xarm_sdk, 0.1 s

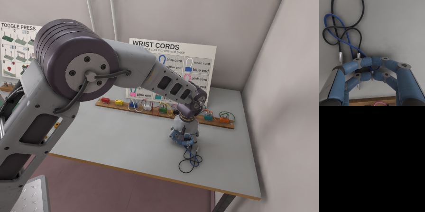R 935 92 2, 3 3 -100, -69 72 0, 0, tips 18 -6 131, 18 6 132, -18 10 131, -18 -9 131. Camera 601 -259 622, 38 63 -67, 87 -49 3
arm.set_servo_cartesian([934.6, 91.6, 2.0, -179.9, 2.4, -136.4])
arm.set_gripper_position(0)
arm.move_thumb(18.4, -5.5, 130.8)
arm.move_index(18.4, 5.5, 131.5)
arm.move_middle(-18.4, 9.5, 130.7)
arm.move_ring(-18.4, -9.2, 130.6)

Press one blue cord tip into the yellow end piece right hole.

arm.set_servo_cartesian([934.5, 91.3, 6.2, -180.1, 2.6, -136.5])
arm.set_gripper_position(1)
arm.move_thumb(18.4, -0.6, 128.2)
arm.move_index(18.4, -2.7, 126.7)
arm.move_middle(-18.4, 2.5, 126.7)
arm.move_ring(-18.4, -2.9, 127.3)
